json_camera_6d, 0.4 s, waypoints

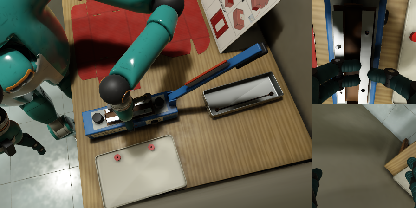R -335 147 545, -19 70 69, 54 -51 67, 126, tips 0 -75 146, 12 74 147, -12 74 147. L -89 38 782, 4 31 95, 25 92 -31, 8, tips 0 13 129, 12 -12 130, -12 -12 130. Base. Camera 829, -5 -34 -94
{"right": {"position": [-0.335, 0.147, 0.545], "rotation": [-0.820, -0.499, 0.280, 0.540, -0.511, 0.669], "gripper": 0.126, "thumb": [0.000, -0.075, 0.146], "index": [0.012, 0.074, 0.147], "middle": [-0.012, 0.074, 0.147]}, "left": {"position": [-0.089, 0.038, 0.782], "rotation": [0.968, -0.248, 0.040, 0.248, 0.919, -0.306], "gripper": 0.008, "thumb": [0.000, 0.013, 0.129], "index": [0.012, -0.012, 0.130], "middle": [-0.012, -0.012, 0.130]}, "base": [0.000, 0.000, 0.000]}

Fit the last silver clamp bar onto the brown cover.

{"right": {"position": [-0.335, 0.147, 0.545], "rotation": [-0.820, -0.499, 0.280, 0.540, -0.511, 0.669], "gripper": 0.126, "thumb": [0.000, -0.075, 0.146], "index": [0.012, 0.074, 0.147], "middle": [-0.012, 0.074, 0.147]}, "left": {"position": [-0.088, 0.042, 0.792], "rotation": [0.968, -0.248, 0.039, 0.248, 0.919, -0.307], "gripper": 0.000, "thumb": [0.000, 0.007, 0.125], "index": [0.012, -0.007, 0.128], "middle": [-0.012, -0.006, 0.127]}, "base": [0.000, 0.000, 0.000]}
